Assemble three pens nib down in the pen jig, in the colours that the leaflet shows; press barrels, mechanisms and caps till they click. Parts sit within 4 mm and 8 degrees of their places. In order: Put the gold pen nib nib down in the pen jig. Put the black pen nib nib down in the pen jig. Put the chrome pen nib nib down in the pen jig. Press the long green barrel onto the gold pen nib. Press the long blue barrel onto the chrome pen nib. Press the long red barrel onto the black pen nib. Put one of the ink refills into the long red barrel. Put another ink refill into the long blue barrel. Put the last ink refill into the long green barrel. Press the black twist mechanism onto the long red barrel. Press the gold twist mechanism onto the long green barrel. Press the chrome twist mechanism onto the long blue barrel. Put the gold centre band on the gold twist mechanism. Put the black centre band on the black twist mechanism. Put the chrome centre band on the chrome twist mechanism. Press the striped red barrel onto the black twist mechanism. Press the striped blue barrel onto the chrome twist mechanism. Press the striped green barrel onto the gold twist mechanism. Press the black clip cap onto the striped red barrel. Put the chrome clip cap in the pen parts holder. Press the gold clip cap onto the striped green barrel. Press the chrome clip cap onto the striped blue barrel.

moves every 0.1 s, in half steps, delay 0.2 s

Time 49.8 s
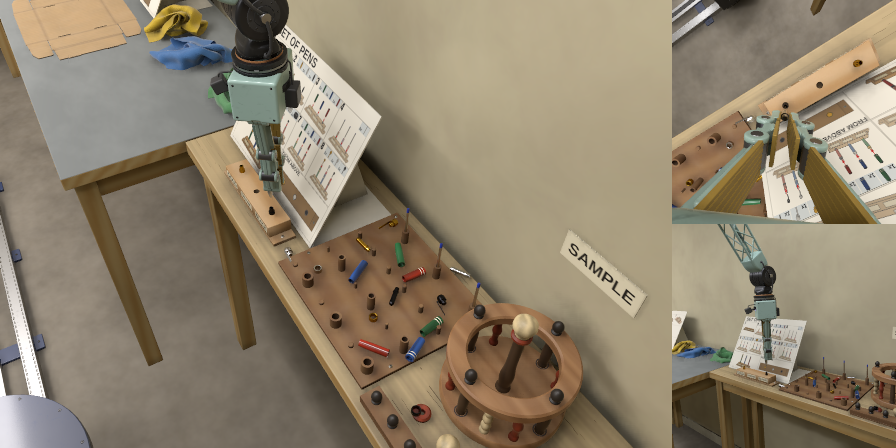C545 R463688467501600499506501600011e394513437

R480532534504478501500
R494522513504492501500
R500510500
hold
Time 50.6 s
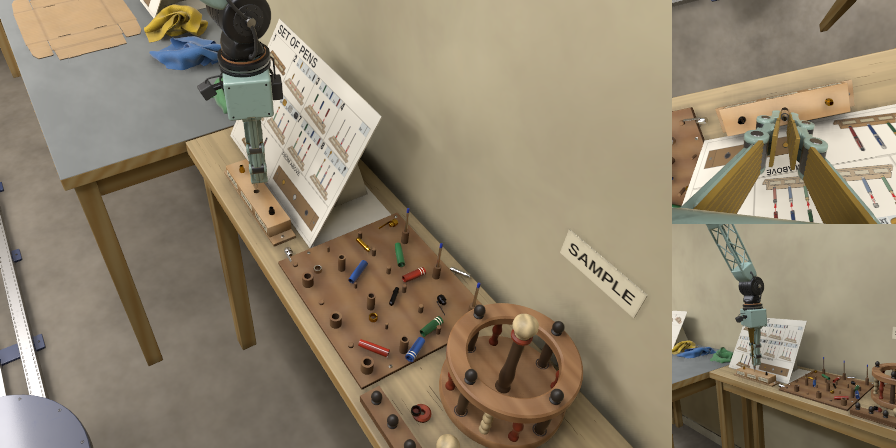C545 R456696479500600500483500599011e395517444

R503530501
R500524500
R500516500
R500510500
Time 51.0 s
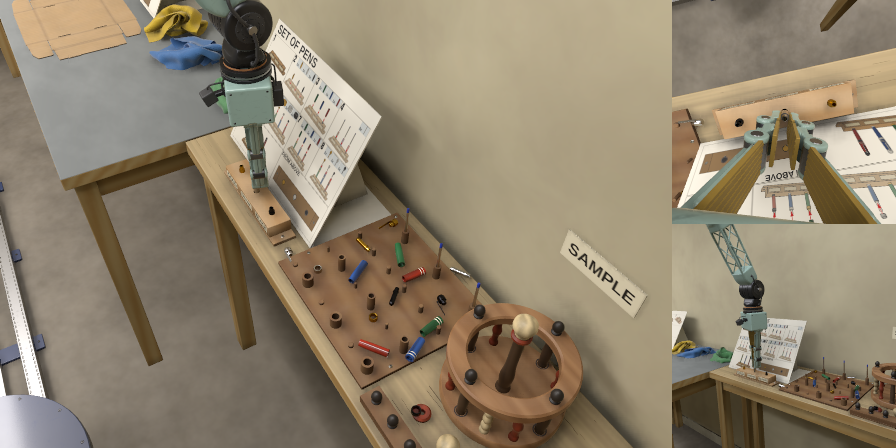C545 R457701479500600500483500599011e398520446

hold
hold
R500504500
R500508500
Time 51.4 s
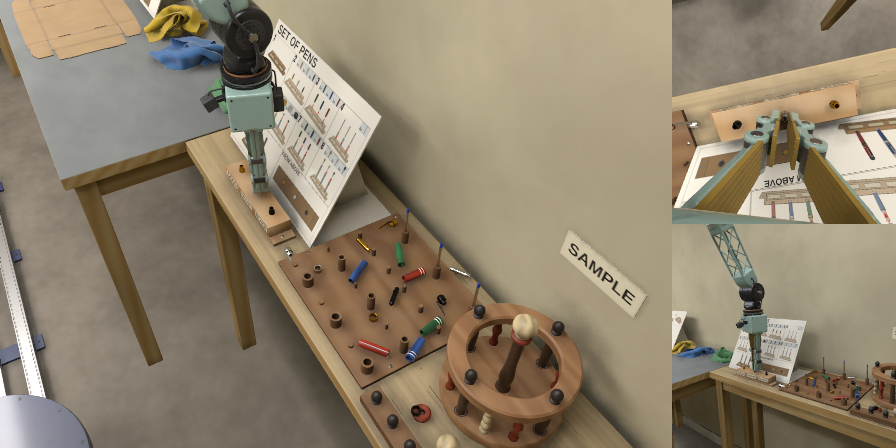C545 R456702479500600500483500599011e398521446

R500510500
R500508500500500500510
R500504500500500500509
hold
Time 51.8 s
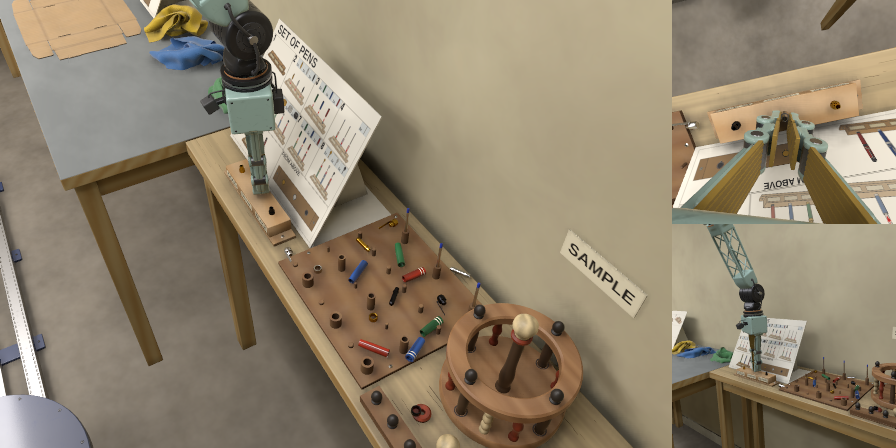C545 R456704479500600500483500599011e399522446

hold
hold
hold
hold
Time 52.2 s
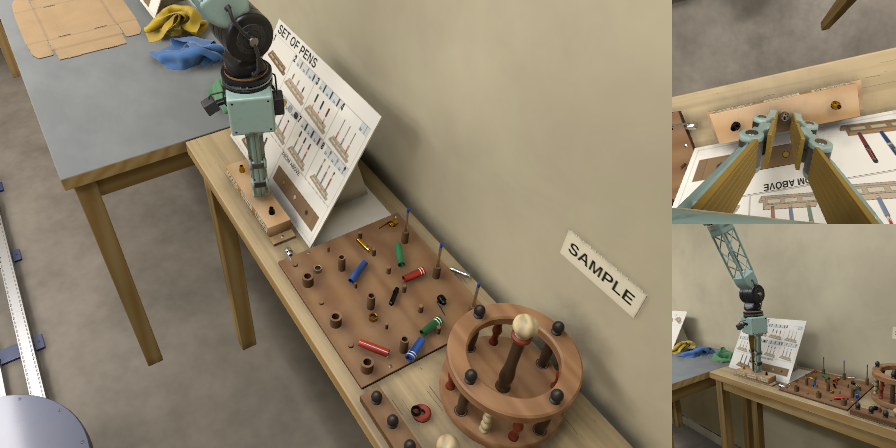C545 R457704479500600500483500599020e399522446

hold
R500492500
R501482497500498500500
R511460488502488499500
R526444477504474501504
R540444455508460499500
R549456437508452499500
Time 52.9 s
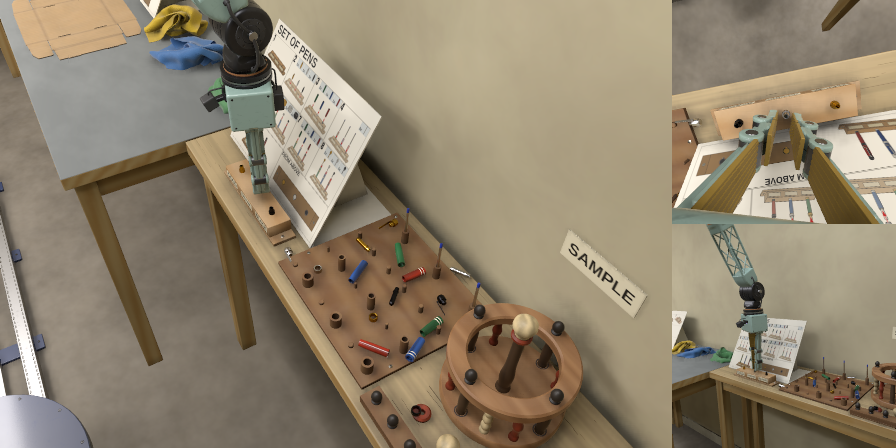C545 R458698477501600501477499597020e397517442

R552470428510448499500
R554480427510448499500
R557492424509448497500
R561500425509450495500
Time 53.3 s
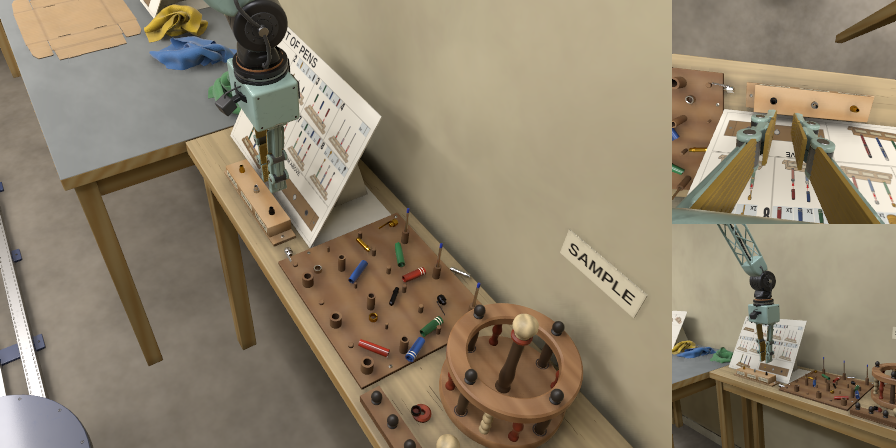C545 R468690464500600508444493583024e400514428

R566506425508450493500
R575514429508448493500
R585520432509446491500
R597526443509446489500
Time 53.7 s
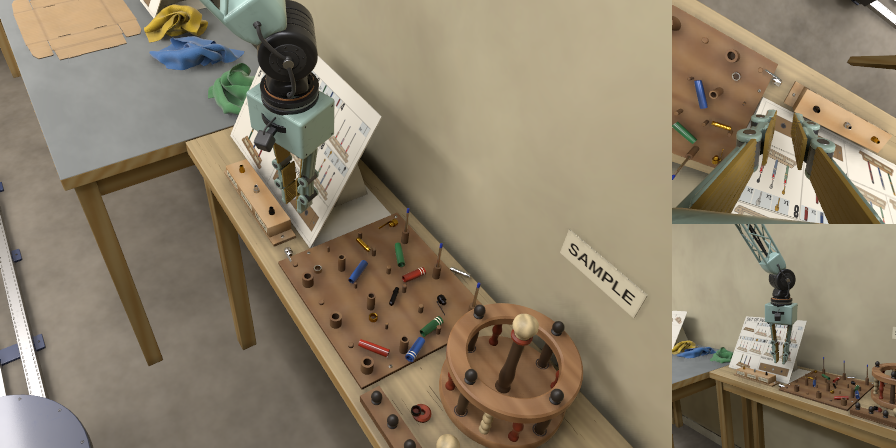C545 R481690449499599515417491556024e408519415

R605530455509448489500
R611534472509454489500
R613536486509460489500
R601530500506468487500
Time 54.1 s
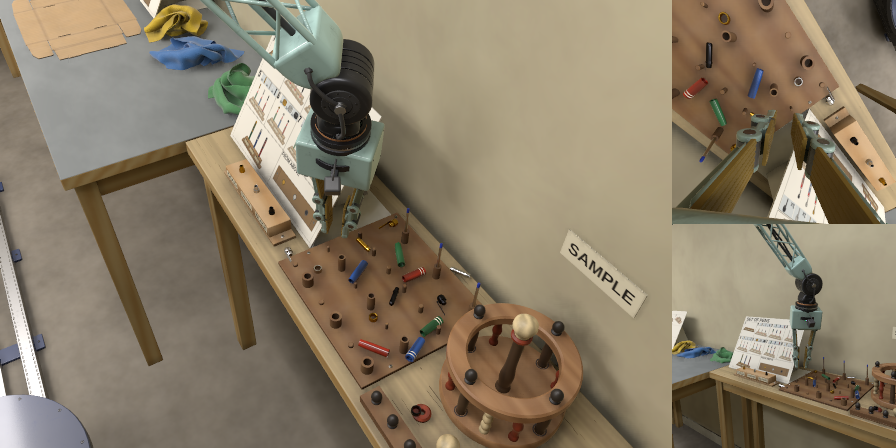C545 R502695437497598521402493518024e423533406

R589526513506476487500
R564518515505486490500
R542512511502492493500
R520506508502498493500
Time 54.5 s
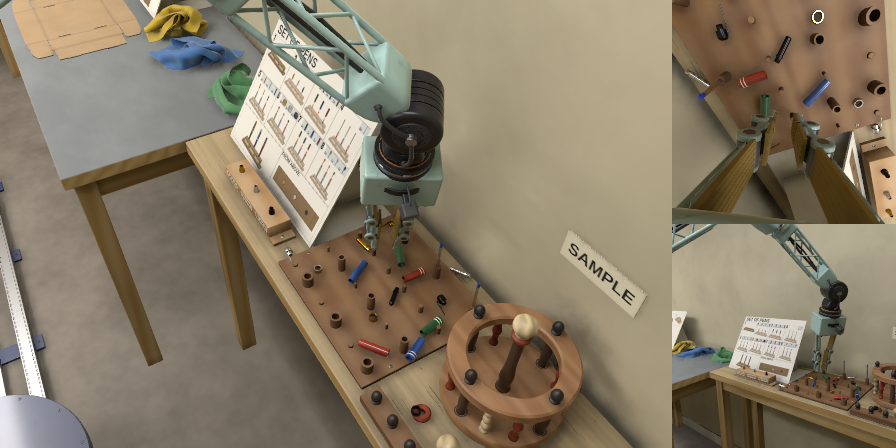C545 R522701437496597525400497495024e433549404

hold
hold
hold
R501514504
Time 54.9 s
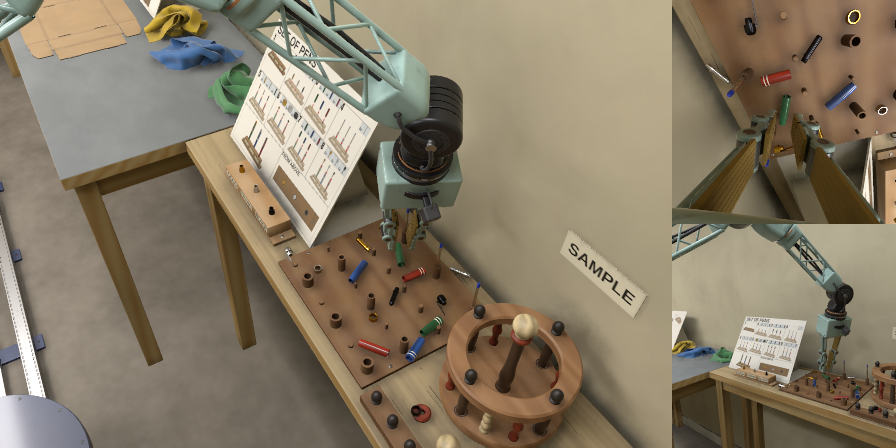C545 R526702438498597526400499493024e434550404

R501528504
R500538506
R499534504
R501524504
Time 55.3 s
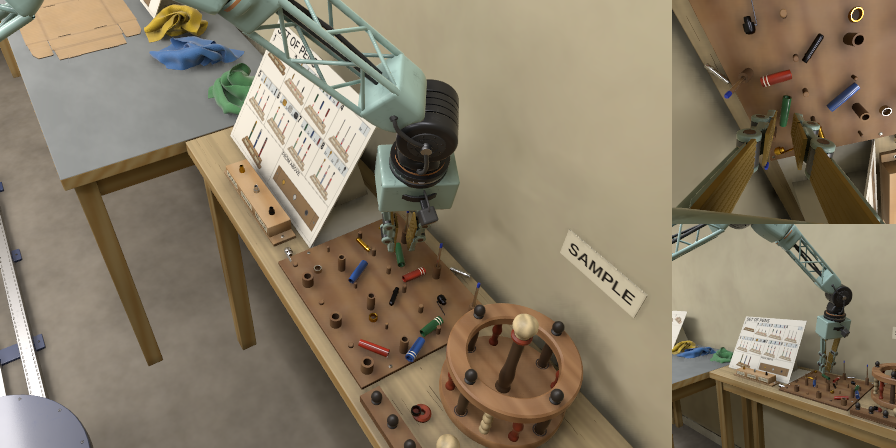C545 R526706439498597526400500493024e436553405

R501514502
hold
hold
hold
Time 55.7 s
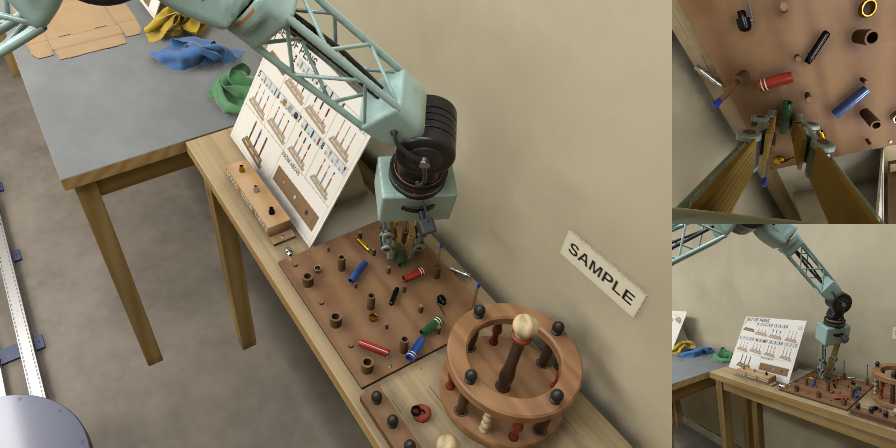C545 R526711439498597526400500493024e437555406

R500500500500500500476
hold
hold
hold
hold
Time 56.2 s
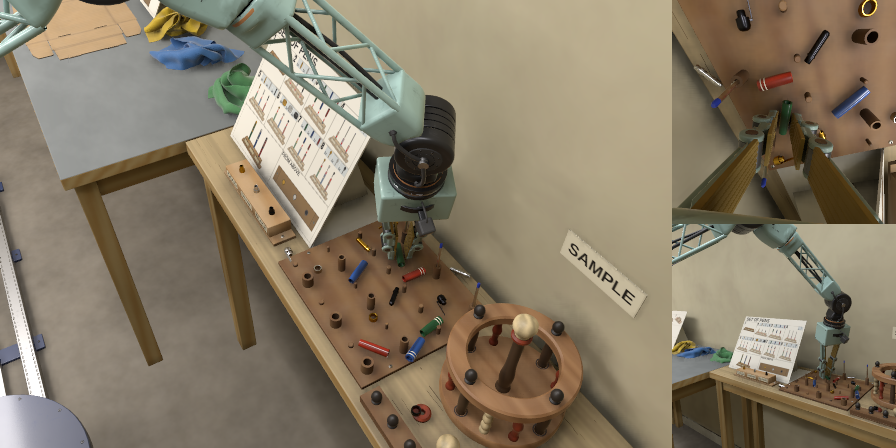C545 R526711439498597526400500494014e437555406

hold
R500492500
R500480500
R500460500
R496446495499498503500
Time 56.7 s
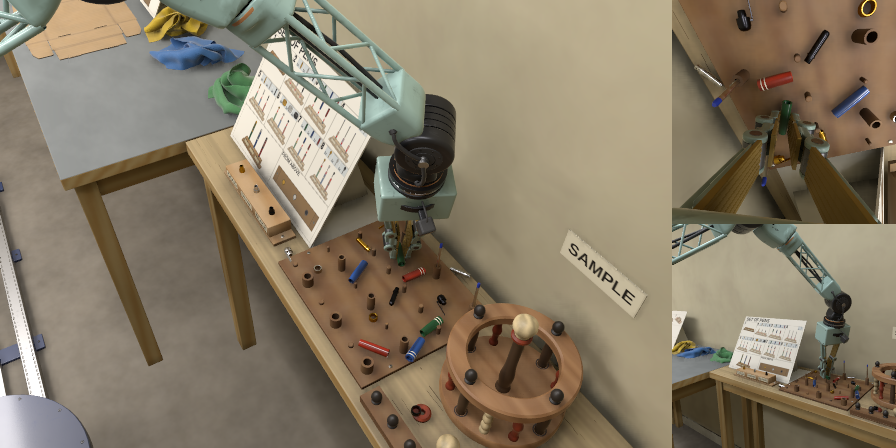C545 R526709439499597526400500494013e436554406

R473436469487494511500
R445432442475490521500
R424430435463486527500
R414434444451482531500
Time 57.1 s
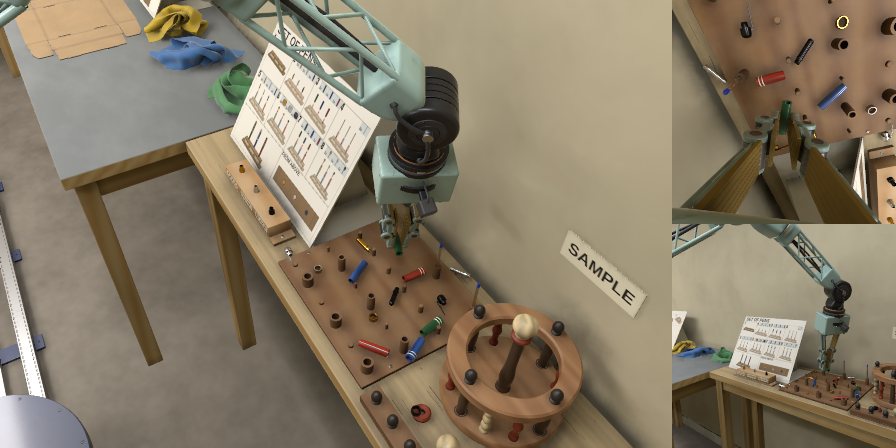C545 R521696433493598519401495490013e431545405

R409444467442480530500
R411452485439478525500
R413460504437476519500
R417466517437476513500
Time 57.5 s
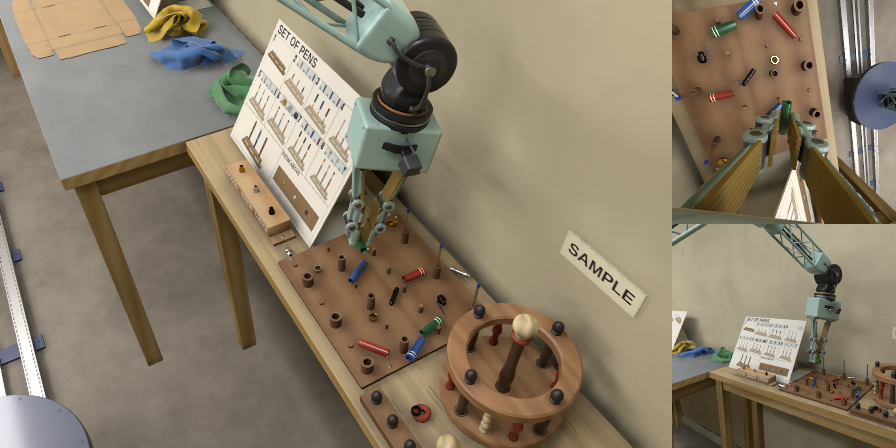C545 R502684425477596484405474483013e425538416

R419474529438472504500
R420478539441470499500
R422484549444468491500
R424490557449466487500
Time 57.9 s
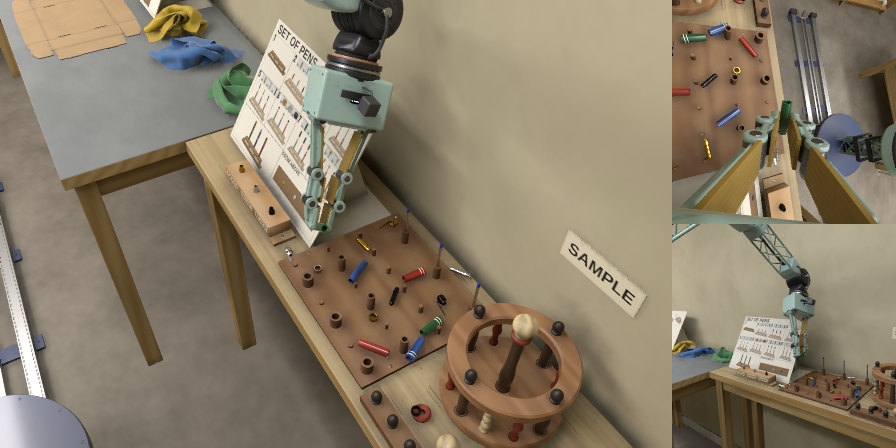C545 R485677430482581444409464478013e415536440

R426494563454462482500
R428498568461460477500
R430504574467458475500
R433508577473456475500
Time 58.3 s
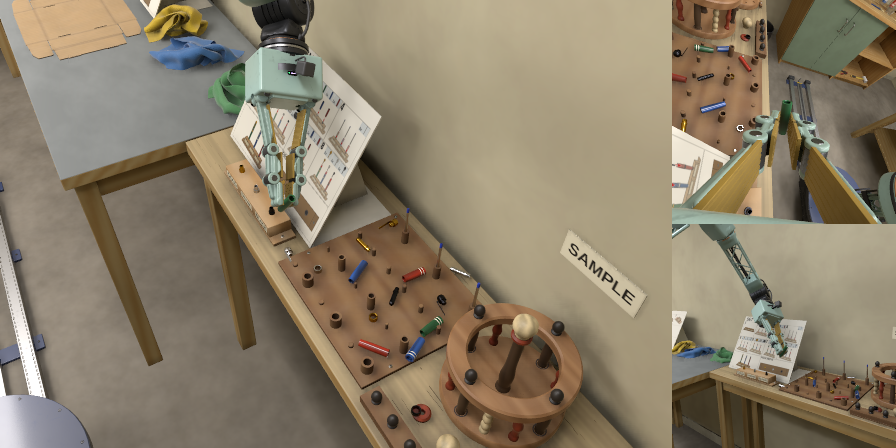C545 R470676443510559420412468465013e400535465

R438514580479454473500
R440518581485452473500
R444524584491450473500
R446528585496450476500
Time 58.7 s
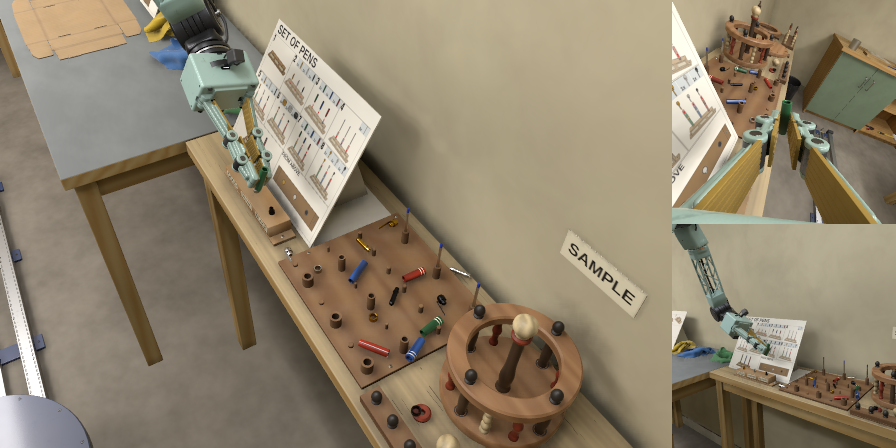C545 R457678459548539422423477441013e382538487

R451534586501448478500
R456538589504448482500
R460546589510446486500
R466554587513446489500
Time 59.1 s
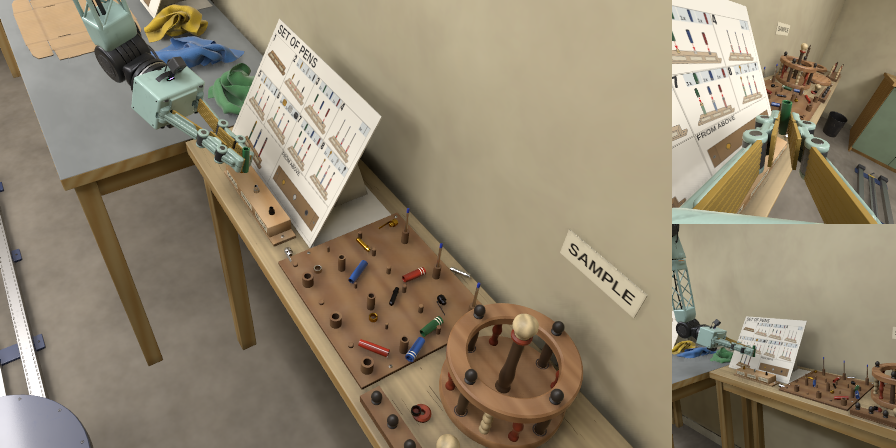C545 R446685478580527447448488416013e367546505

R474556574513452494500
R482550561512462498500
R492536534506478500500
R499522511503490501500
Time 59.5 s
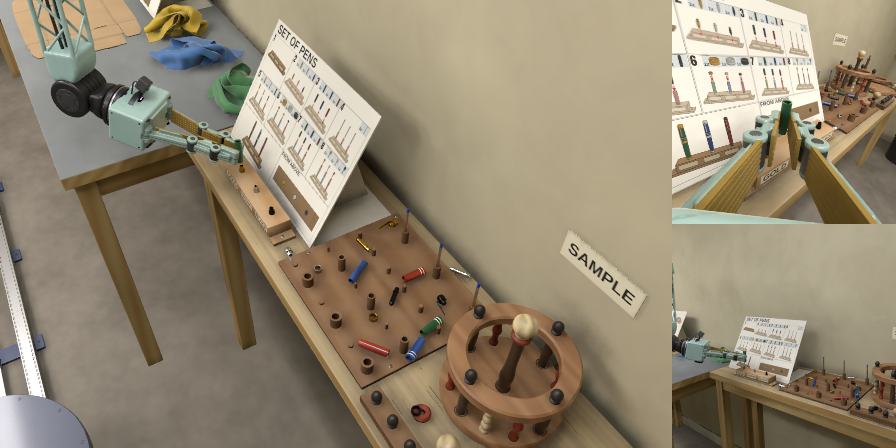C545 R440696494594525479478499402013e362557515

R504510499501498502500
hold
R500500500
hold
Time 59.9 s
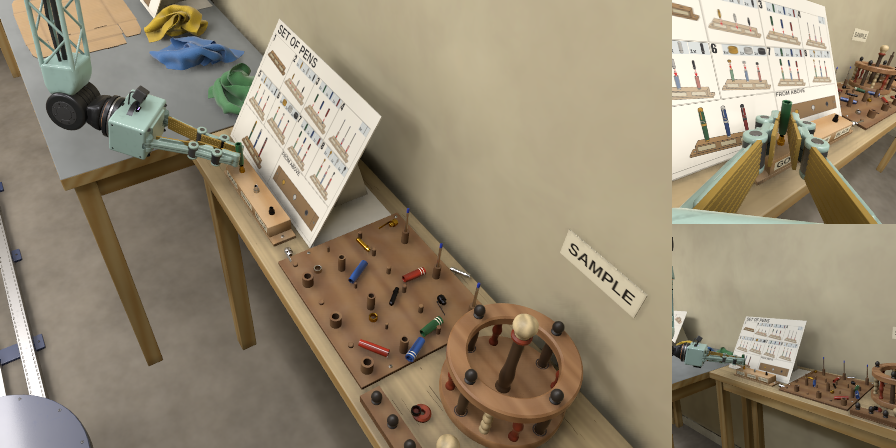C545 R440699496595526483483500402013e363559516

R500502500
R500508500
R500514500
R500514500
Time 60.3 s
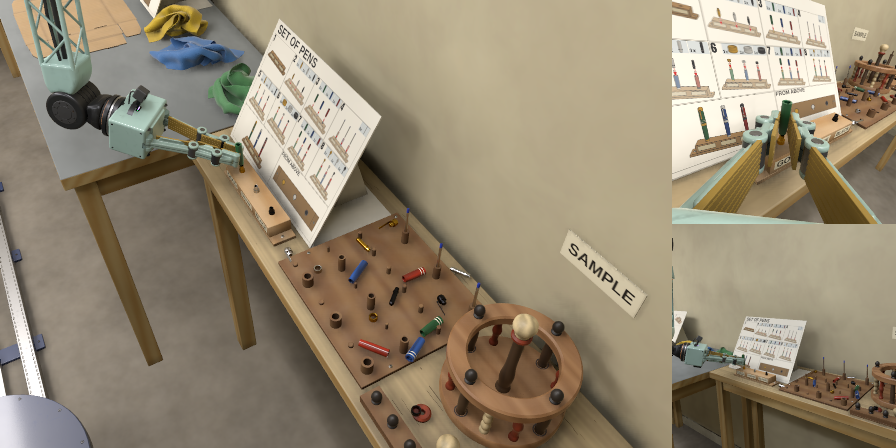C545 R440700496595526483482500402013e363560516

R500508500
R500504500
hold
hold
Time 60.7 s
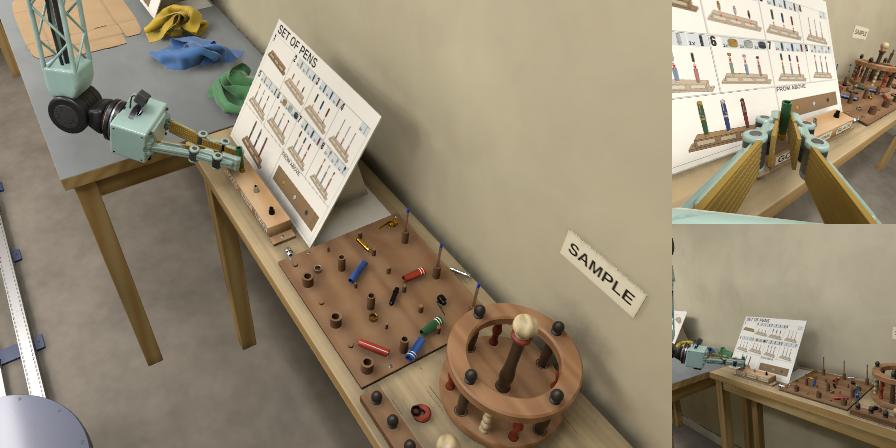C545 R440702496595526483482500402013e363562517

hold
R500502500
R500506500
R502508499
R502510499
R500510500500500500500
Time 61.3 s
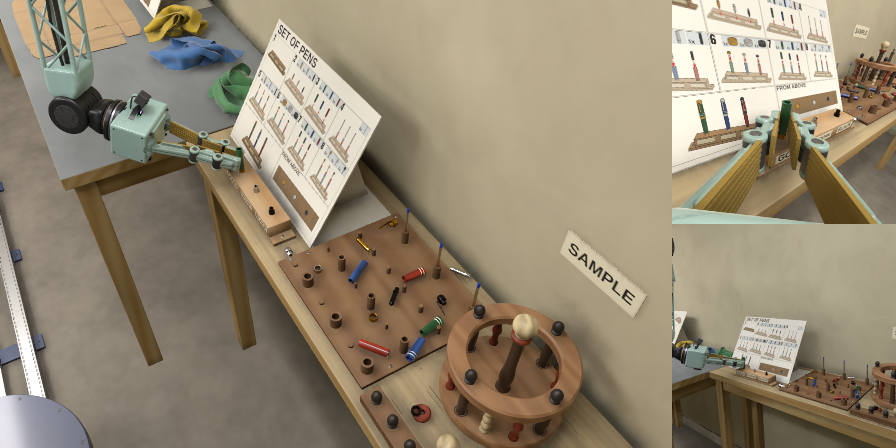C545 R440703496595526483482500402013e363563518

R500512500
R502512499
hold
hold
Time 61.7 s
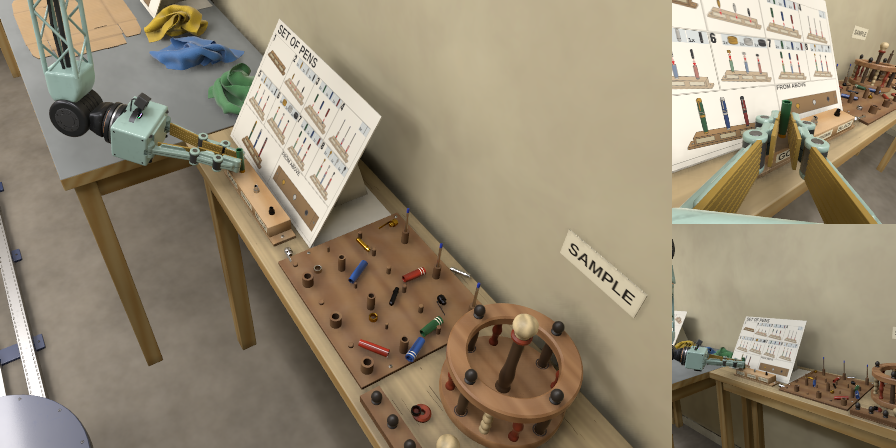C545 R440703496596524483482500402013e363565519

hold
R500506500
R500500500
R500496500
R500492500
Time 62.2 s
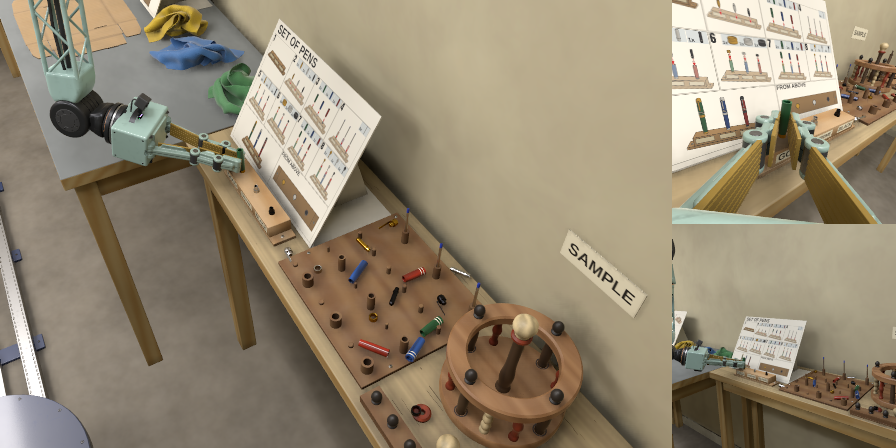C545 R440703496595524482482500402013e363564518

R498492501
hold
hold
hold
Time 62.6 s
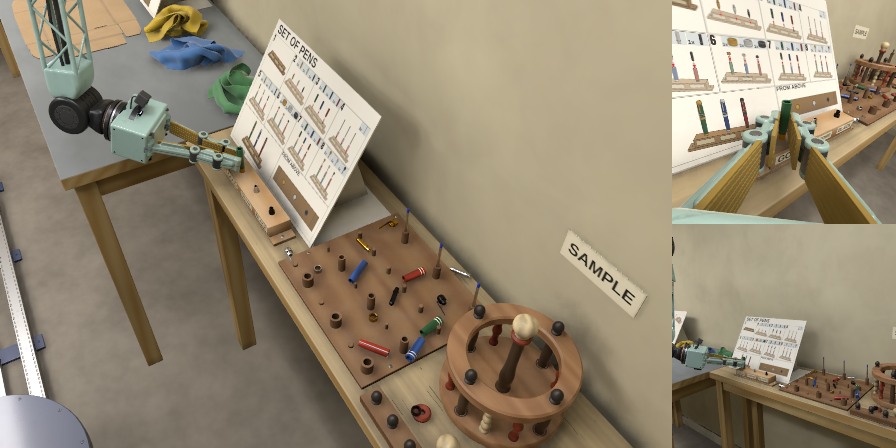C545 R440702496595526483482500402013e363562517

R500502500
R500504500
R500506500
R500506500500500500510
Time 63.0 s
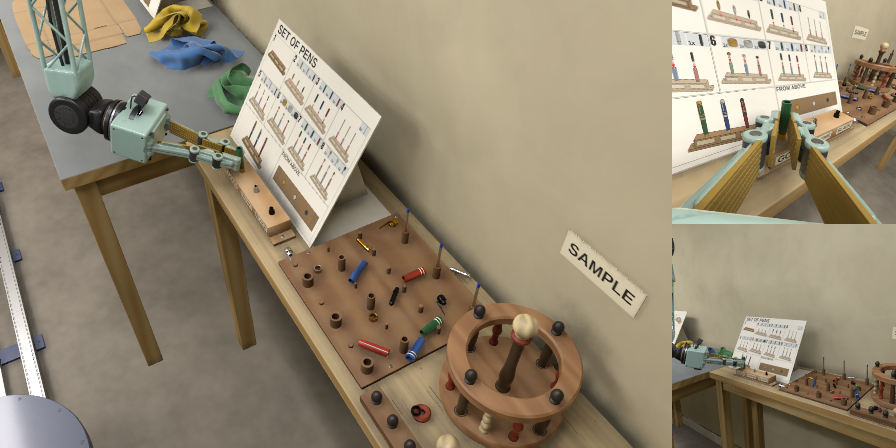C545 R440702496595525483482500402013e363563518

R500504500500500500509
hold
hold
hold
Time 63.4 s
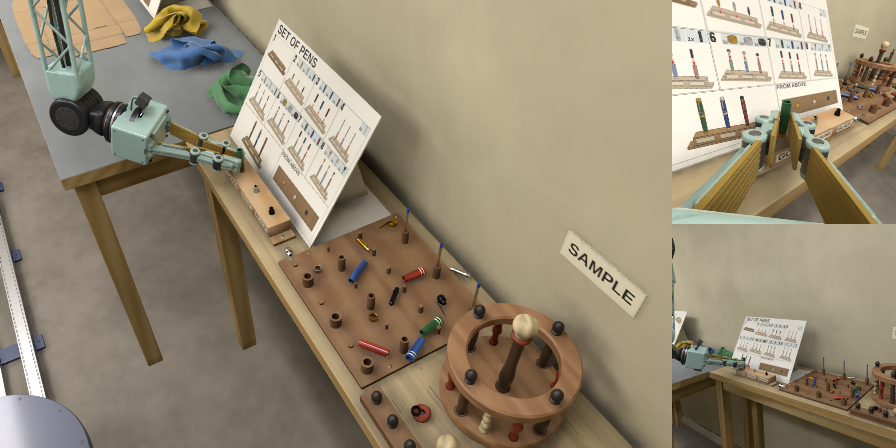C545 R440703496595525482482500402023e363564518

hold
R492494501
R483488499503500501500
R468478492515504501500
R460468480530508503500
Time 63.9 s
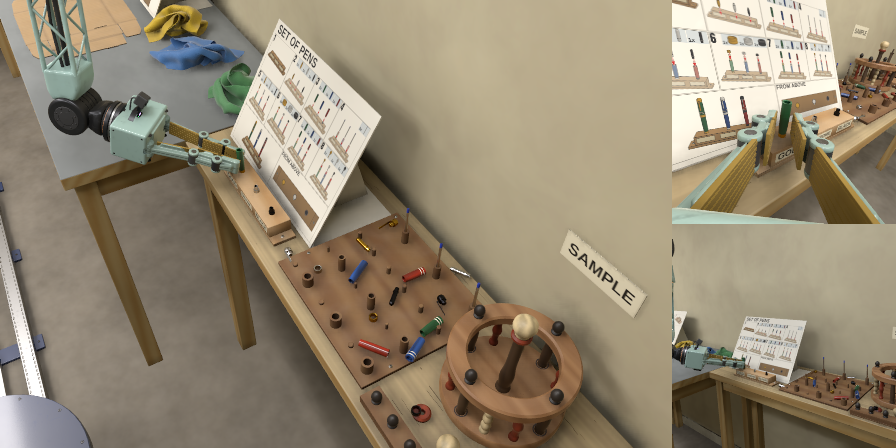C545 R438702496595526483482500402023e362562518

R456462464550516504500
R465460451568524509500
R477464444577530510500
R489466442578534512500
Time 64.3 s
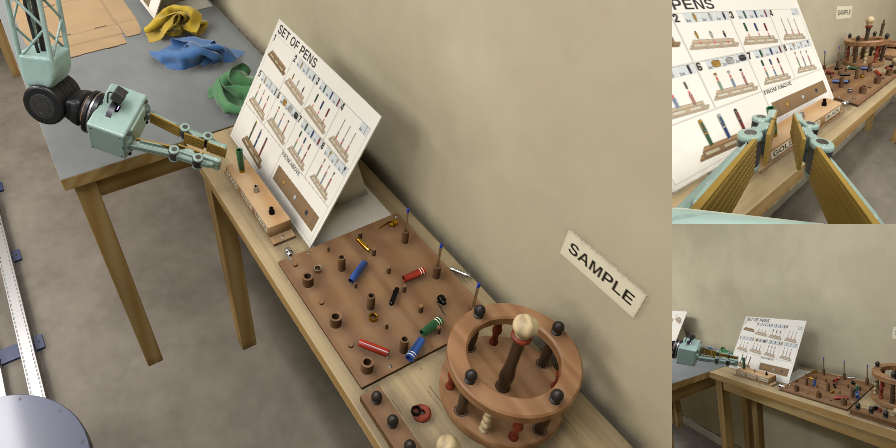C545 R430695489593534484472533410023e356548512

R501472447576538513500
R511476446576540513500
R519480449574544513500
R523482450571546512500
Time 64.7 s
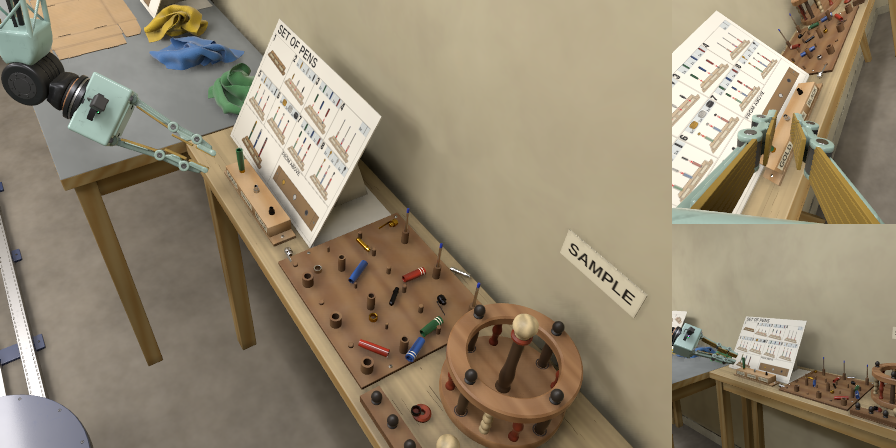C545 R429688478586549486451572451023e360529495

R528486453570548513500
R535490454570550515500
R540492455568552515500
R541492457564554515500
